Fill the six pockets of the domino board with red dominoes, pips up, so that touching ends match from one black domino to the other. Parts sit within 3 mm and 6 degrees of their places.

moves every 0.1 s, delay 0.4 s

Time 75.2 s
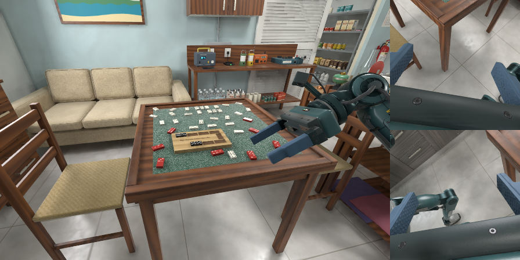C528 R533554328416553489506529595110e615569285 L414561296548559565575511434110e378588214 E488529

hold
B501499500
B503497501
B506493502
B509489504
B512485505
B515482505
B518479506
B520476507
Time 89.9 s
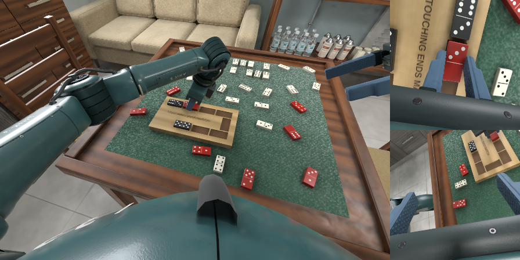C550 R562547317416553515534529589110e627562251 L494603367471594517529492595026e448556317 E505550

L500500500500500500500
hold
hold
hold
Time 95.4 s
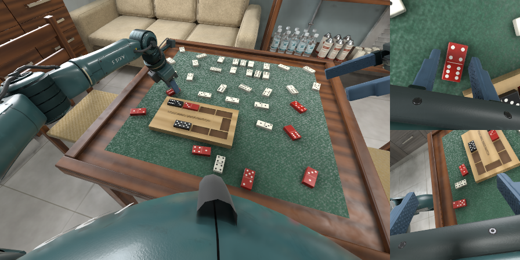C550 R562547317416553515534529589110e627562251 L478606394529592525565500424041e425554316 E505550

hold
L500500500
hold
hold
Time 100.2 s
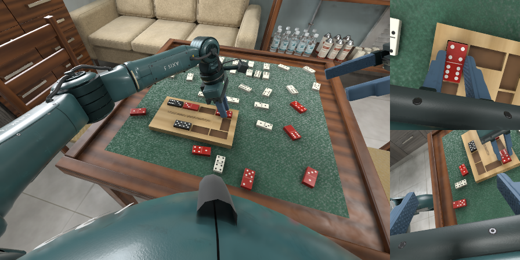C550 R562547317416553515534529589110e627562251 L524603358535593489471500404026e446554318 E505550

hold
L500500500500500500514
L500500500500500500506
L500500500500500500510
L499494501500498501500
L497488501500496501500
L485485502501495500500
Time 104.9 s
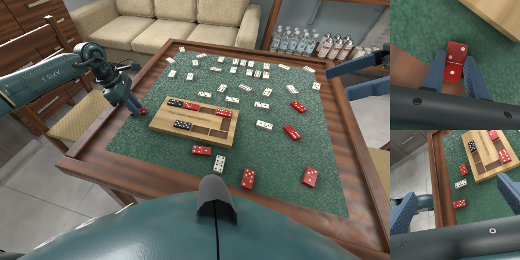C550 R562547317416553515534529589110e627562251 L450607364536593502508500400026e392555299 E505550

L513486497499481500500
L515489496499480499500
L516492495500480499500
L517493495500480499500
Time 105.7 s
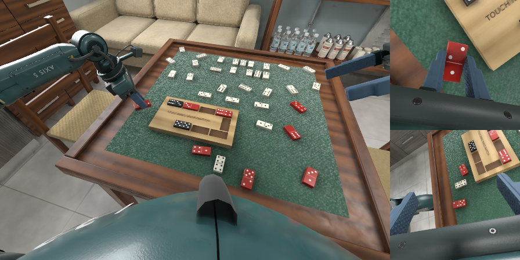C550 R562547317416553515534529589110e627562251 L457597362533593516549498413026e390552298 E505550

L517497495500480499500
L518497494500480499500
L518498493500480500500
L517498493500480500500e514498511
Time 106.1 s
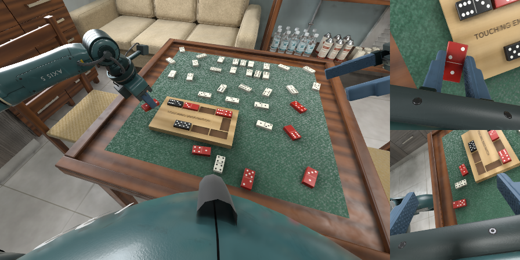C550 R562547317416553515534529589110e627562251 L465595359527593524572497431026e392552300 E505550

L517498494500479499500
L517498494500480499500
L518499493500480500500
L518498493500480500500
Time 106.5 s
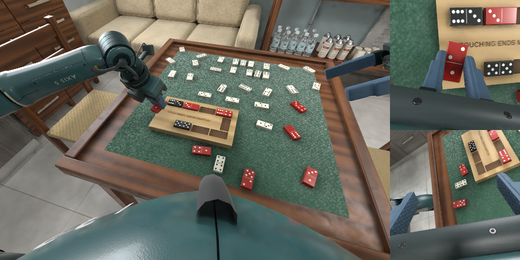C550 R562547317416553515534529589110e627562251 L473594356519593532590497457026e398552304 E505550

L517498493501480499500
L517499493501480499500
L517500493500480499500
L517500493500480500500
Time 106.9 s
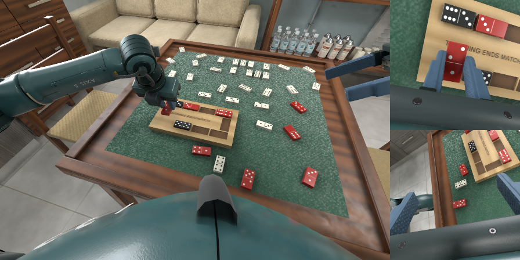C550 R562547317416553515534529589110e627562251 L480593354511593536598496481026e406553309 E505550

L517500493500480500500
L517500492500480499500
L518500492501480499500e526493509
L518500492501480500500e525483510
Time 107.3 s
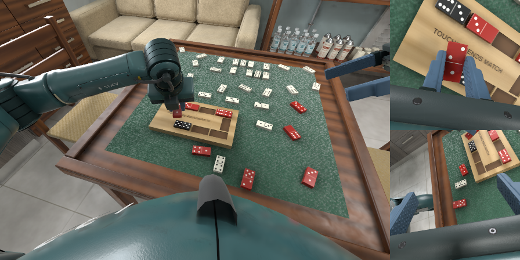C550 R562547317416553515534529589110e627562251 L487593351501592538599495510026e416555313 E505550

L517499492501480500500e527478510
L517500491500480500500e527479508
L517501491500481500500e527480506
L518501492500480500500e530477505
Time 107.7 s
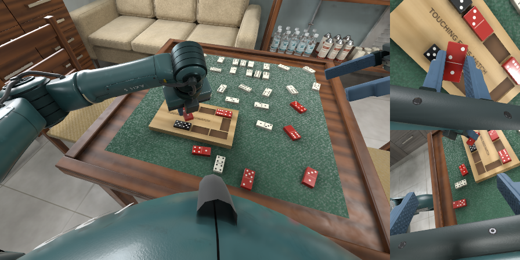C550 R562547317416553515534529589110e627562251 L495593347489592538591494542026e428552317 E505550

L517502492501480499500e530479503
L517502491501480499500e529481501
L517502491501481500500e528488499
L518503491501481500500e530489498
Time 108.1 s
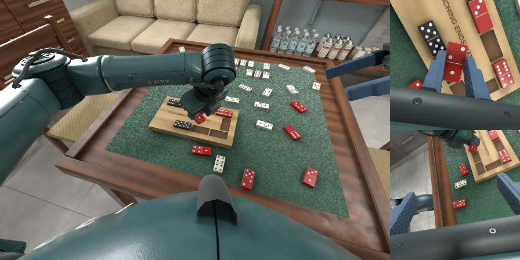C550 R562547317416553515534529589110e627562251 L501593344480592534577494563026e440543320 E505550

L518504491500480500500e528494497
L516504492501481500500
L514509492501483500500
L511511494501487500500
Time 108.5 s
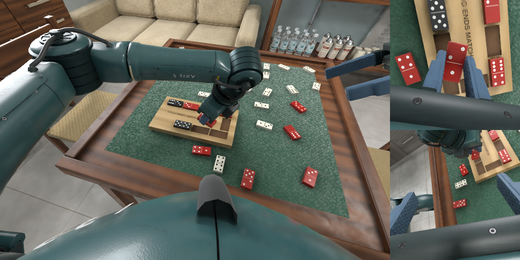C550 R562547317416553515534529589110e627562251 L508594341471591528556492583026e452537319 E505550

L507509496500493500500
hold
hold
L499499501500500499500
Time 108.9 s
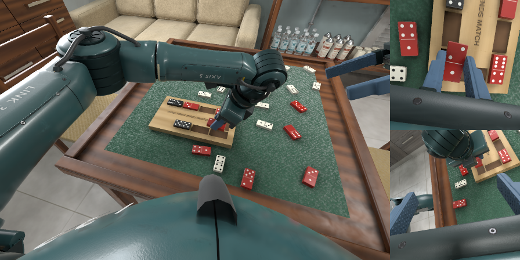C550 R562546317416553515534529589110e627562251 L515596337464591521532491594026e462538318 E505550

hold
L500500500500500500500
hold
hold
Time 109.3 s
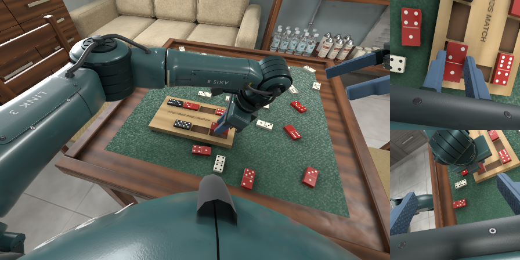C550 R562546317416553515534529589110e627562251 L516598337464591519529491595026e462539317 E505550

L499506500501500500500
L499511499
L500511499501500499500
L501507499
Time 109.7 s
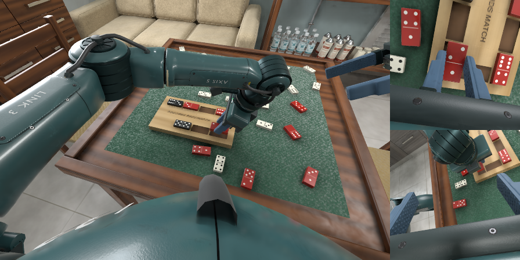C550 R562546317416553515534529589110e627562251 L516598337464591519529491595026e462539317 E505550

L501505498
L501503498499500500500
L500504499495500499500
L500504501490500498500
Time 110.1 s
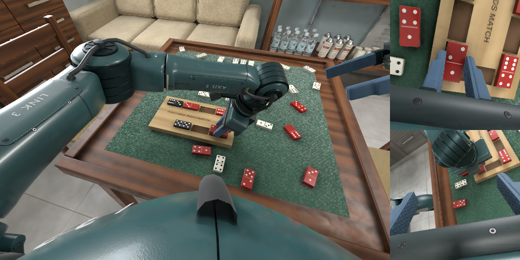C550 R562546317416553515534529589110e627562251 L516602337465591521529489595026e462541317 E505550

L500504501492500499500
L500502500497500500500
hold
hold
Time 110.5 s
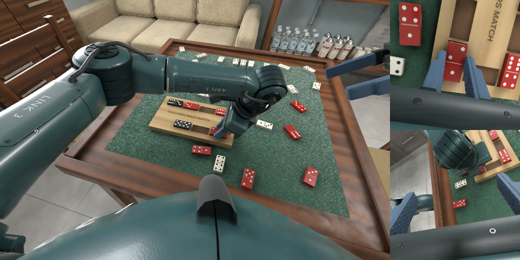C550 R562546317416553515534529589110e627562252 L516603336466592516528494596026e462543317 E505550

L500502500500500500515
L500502500500500500506
hold
hold
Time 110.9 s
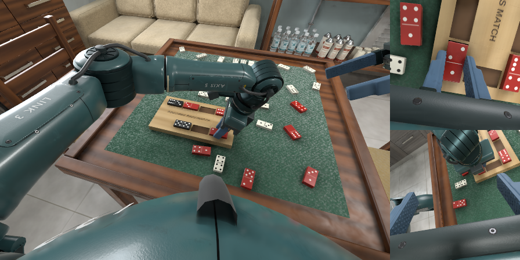C550 R562546317416553515534529589110e627562251 L516603337466593511528499596026e462543317 E505550

L500496500501500500509
L500488501
L496477501502500499500e493482503
L489468501503501499500e486469504
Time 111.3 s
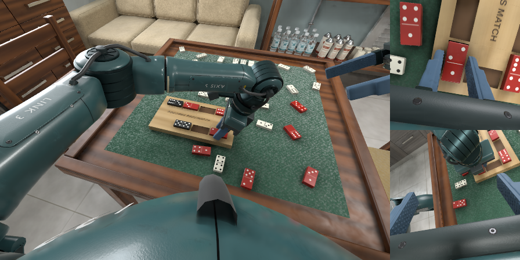C550 R562546317416553515534529589110e627562251 L516604336466593511528499596032e462543317 E505550

R502504505499502498460 L477466500503501499500e476464505
R506511514496504494460 L465469500e464461503
R509520521494507491460 L455476500502500500500e455469501
R510524521493509488460 L450480500502500500500e450480499
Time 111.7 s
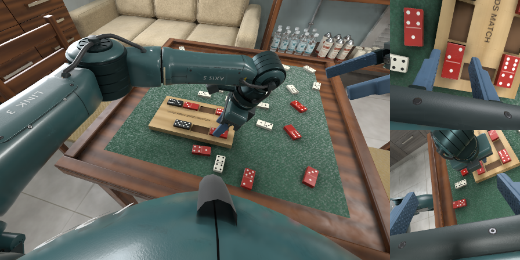C550 R562547317416553515534529589110e627562251 L513594337467593515529495596041e459537318 E505550

R510526518493510487460 L448484499502500499500e446486496
R509528517493511488461 L446488499502500499500
R509529516494511488500 L446490499502500500500
R509529515495511488500 L447492499502500500500
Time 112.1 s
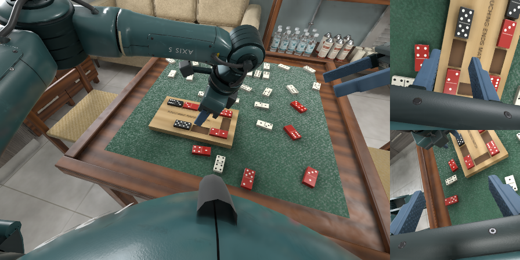C550 R565554324424563518545531583079e626561255 L497585336468593518529492595041e441523319 E505550

R508529514495512488500 L446492499502500500500
R508529514495513488500 L446493499502500500500
R508529513496513488500 L446493499502501500500
R508530512497513488500 L446494498502501500500
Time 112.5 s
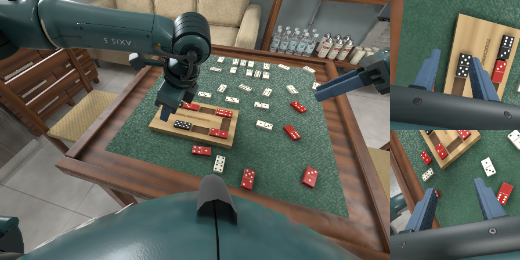C550 R569566331440577522563529572043e625560257 L475580336470593521529488595041e418520315 E505550

R507531510497513489500 L446494498502500500500
R507531509498513489500 L446494499502500500500e457505461
R506531507499513489500 L446494499502500500500e461505458
R506531505499514489500 L447492499502500500500
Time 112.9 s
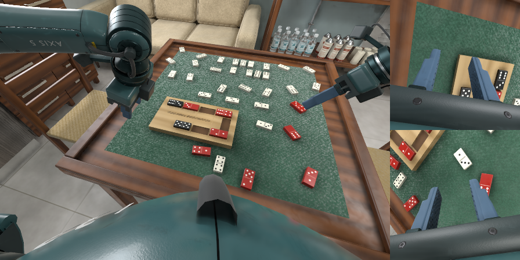C550 R573580337460588527581520555040e624561260 L449577335471593525530485594041e396521303 E505550

R505529503500513490500 L455491498502500500500
R504527502500511491500 L469489499502500500500
R502520501500508493500 L483491500502500500500
L493495500
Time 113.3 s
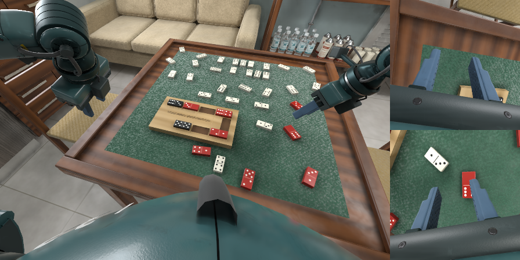C550 R575591339478593530591509540040e623563261 L430575334472592527531482593041e379524286 E505550

hold
hold
R501500500
hold
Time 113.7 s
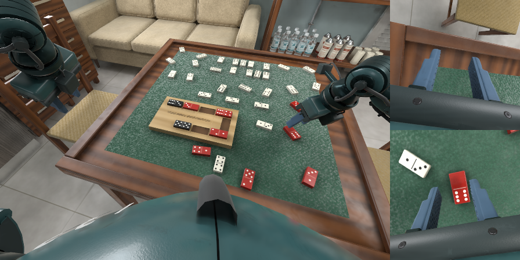C550 R576599340490594532596500530040e621566261 L421572334473591530531479593041e374526277 E505550

hold
hold
R501507500
R501514500500501500500
R502518500
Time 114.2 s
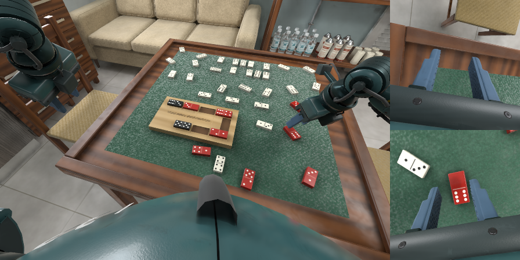C550 R576599340490594532595500530040e621566261 L421571334472591530531479593041e374526278 E505550

R502516500
R501513500
R500510500
R500506500
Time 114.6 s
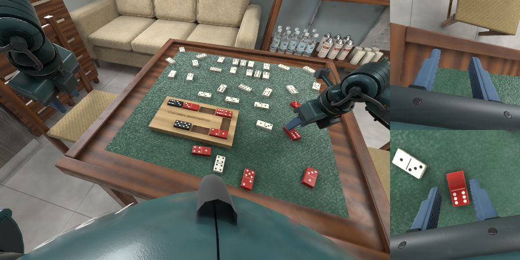C550 R577605340490594532596500529040e621567260 L421571334472591530531479593041e374526278 E505550

R500504500
hold
hold
R500500500500500500475
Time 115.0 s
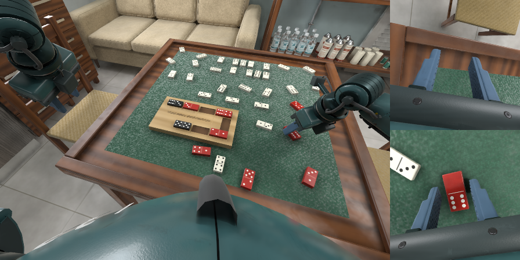C550 R577608340490594532596500529040e621568259 L421571334472591530531479593041e374526278 E505550

hold
hold
hold
hold
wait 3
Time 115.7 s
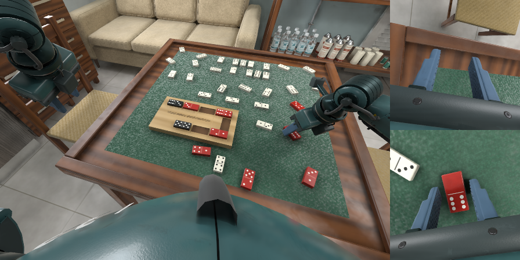C550 R577609340490594532596500529037e621568259 L421571334472591530531479593041e374526278 E505550

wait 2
R499492500501496500500
R496483501501492500500
R487475504501488499500
R476473508501485499500
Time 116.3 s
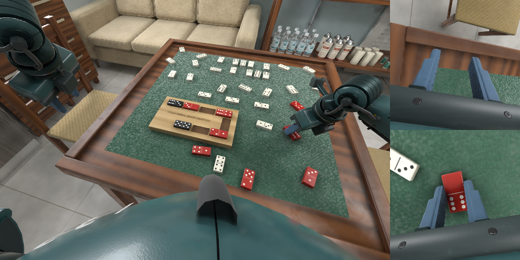C550 R577609340490594532596500529026e621568259 L421571334472591530531479593041e374526278 E505550

R465478512501484499500
R458484514501484499500
R454490515501484499500
R454492516502484499500
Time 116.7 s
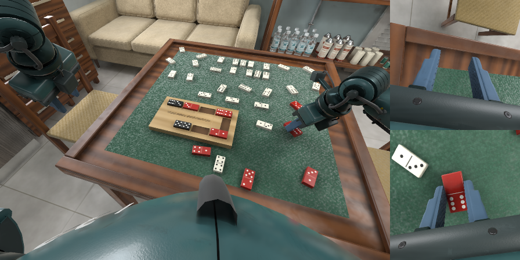C550 R573601341487594532591499541026e620567264 L421571334472591530531479593041e374526278 E505550

R454495516502484500500
R453496516502484500500
R453498516502484500500
R453498516502484500500
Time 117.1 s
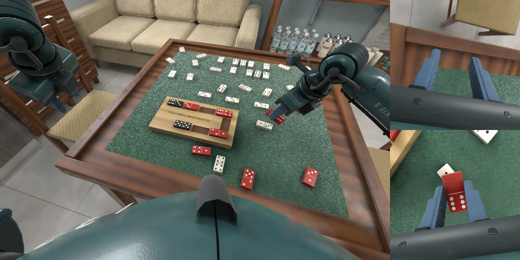C550 R556595347481594529579497561026e610568278 L421571334472591530531479593041e374526278 E505550

R453500515502484500500
R453502515502484500500
R454505515502484500500
R456507515502484500500
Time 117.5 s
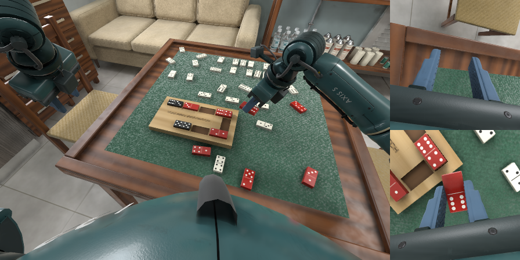C550 R536594354475593527563495578026e597567290 L421571334472591530531479593041e374526278 E505550

R467511511502485500500
R480513506502488501500
R492509503501493501500
hold
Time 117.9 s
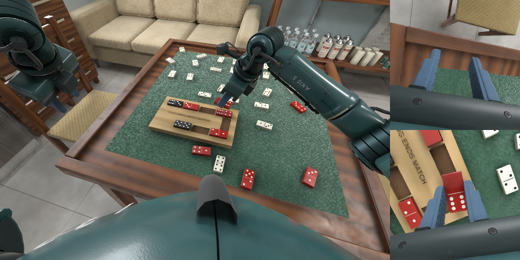C550 R516595360470593522542493590026e582565299 L421571334472591530531479593041e374526278 E505550

hold
hold
hold
R500507498501501499500
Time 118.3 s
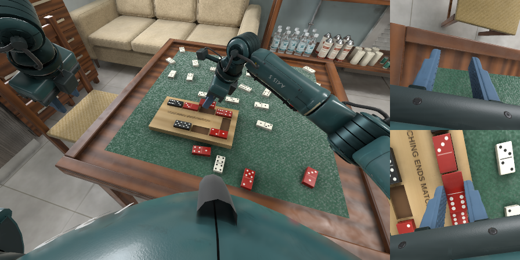C550 R509599363466592519529491595026e578566300 L421571334472591530531479593041e374526278 E505550

R500514497e500511495
R501514497
R501508499
R501504499
R501503498499500500500
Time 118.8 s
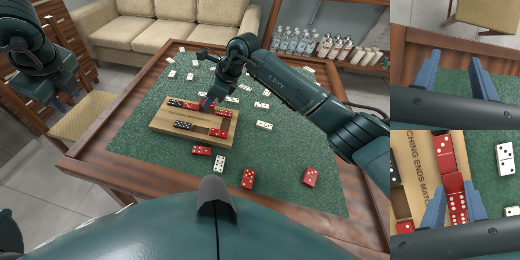C550 R509601362467592520529490595026e578568299 L421571334472591530531479593041e374526278 E505550

R501503499495500499500
R500504500490500498500
R500503501492500498500
hold
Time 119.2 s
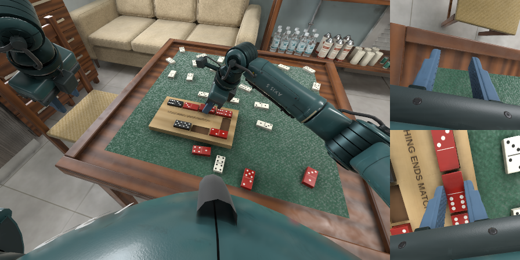C550 R509604362467592520529490595026e578569298 L421571334472591530531479593041e374526278 E505550

hold
R500501500500500500514
R500501500500500500506
hold
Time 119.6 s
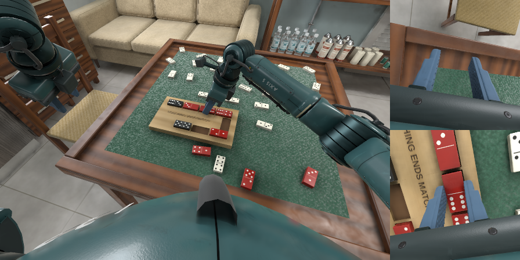C550 R509605362469594510529499596026e575567300 L421571334472591530531479593041e374526278 E505550

hold
R500499500500500500509
R500493499500499500500
R499485495500498500500
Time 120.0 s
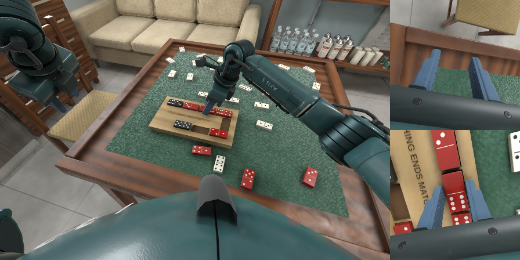C550 R509606362469594510529499596032e575567300 L421571334472591530531479593041e374526278 E505550

R497483482500497500500
R495486469500497500494
R493492460500497500500
R493496457
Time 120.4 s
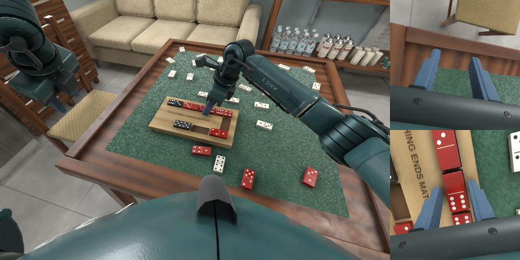C550 R509603361469594510528499596041e575566300 L421571334472591530531479593041e374526278 E505550

R493499456499497500500
R493502456499497500500
R493505457499497500500e507514489
R493509459499497500500
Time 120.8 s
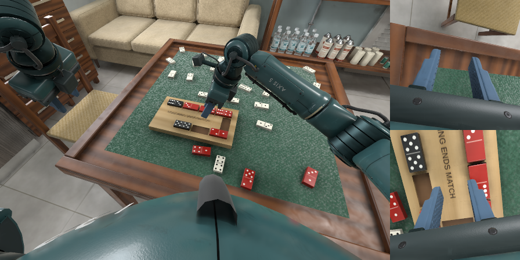C550 R507598348468594509525499597035e581569297 L421571334472591530531479593041e374526278 E505550

R495513469499497500500
R497515481499497500500
R499510492
hold
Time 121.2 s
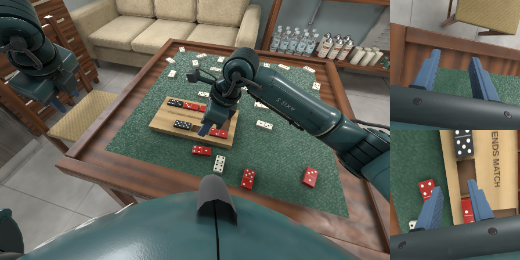C550 R504599330468594508521499598035e584574293 L421571334472591530531479593041e374526278 E505550

R500500500
hold
hold
R501504499500499500500
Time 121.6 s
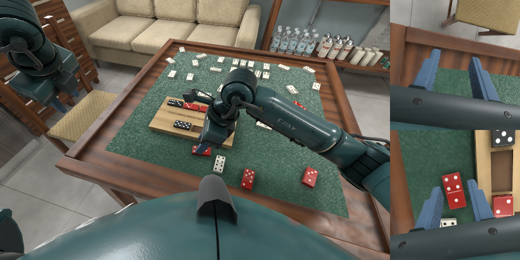C550 R502604323467594506518500598035e585577291 L421572334472591530531479593041e374526278 E505550

R501508497500498500500
R501510498
R500509499
R500507500
R500504500
hold
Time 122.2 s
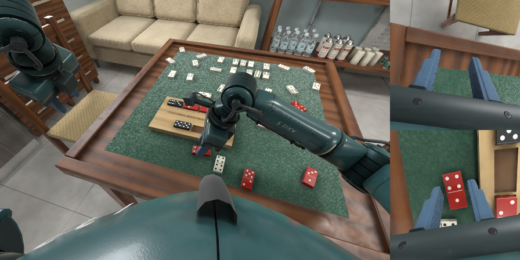C550 R503607322467594505516500599035e586578290 L421572334472591530531479593041e374526278 E505550

hold
R500500500500500500481
hold
hold
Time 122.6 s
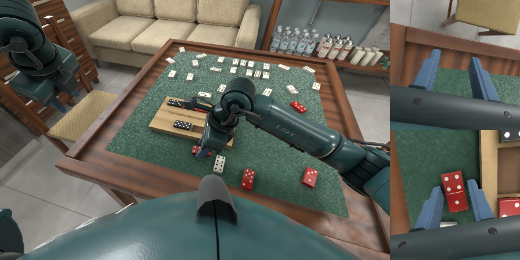C550 R503609322467594505516500599035e586578289 L421572334472591530531479593041e374526278 E505550

hold
hold
hold
R500493500500504500500
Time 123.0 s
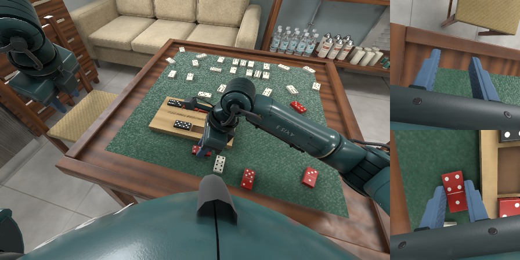C550 R503609322467594505516500599026e586578289 L421572334472591530531479593041e374526278 E505550

R501486501500508500500
R501484503500513501500
R503486504499517501500
R504488506499519501500
R506490508499519500500
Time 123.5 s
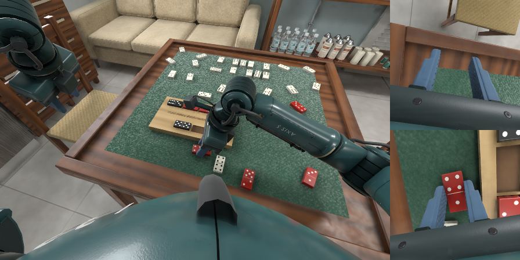C550 R503606322467594507522500598026e586578290 L421572334472591530531479593041e374526278 E505550

R507492509500519501500
R508493510500519501500
R508494510499519501500e498503499
R508495511499520501500
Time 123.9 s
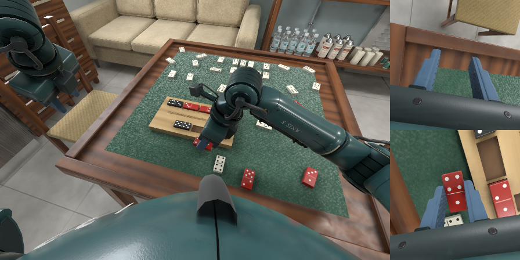C550 R505601325469594514546502589026e586577290 L421572334472591530531479593041e374526278 E505550

R509496511500520501500
R510497511500519501500
R510497511500519501500
R510498512500519501500
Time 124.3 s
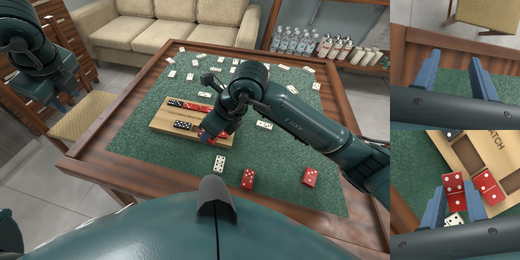C550 R508598329472594522569504572026e586578290 L421572334472591530531479593041e374526278 E505550

R509498512500519501500
R509499511500519501500e503493504
R510499511500520501500e504491504
R511499511500520501500e502494503
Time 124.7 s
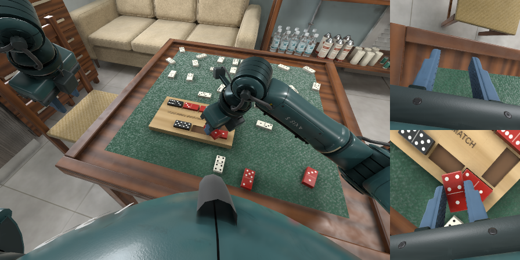C550 R512597334478593529586505550026e586578290 L421571334472591530531479593041e374526278 E505550

R510500511500519501500e503492503
R510501511501519501500e503491504 L500500500
R511501511501519501500e503492504
R510501511501519501500e504491504
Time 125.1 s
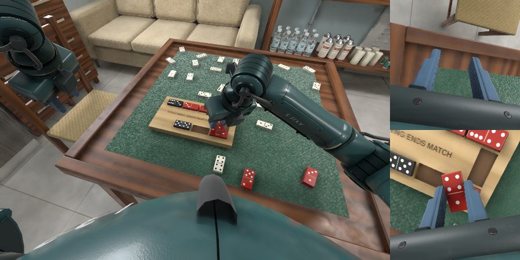C550 R517596339486593534598507521026e587576291 L421571334472591530531479593041e374526278 E505550

R510503511500520501500e501492504
R510504510500519501500e500493504
R508507507501516501500e501494503
R506508506501513500500e501496502
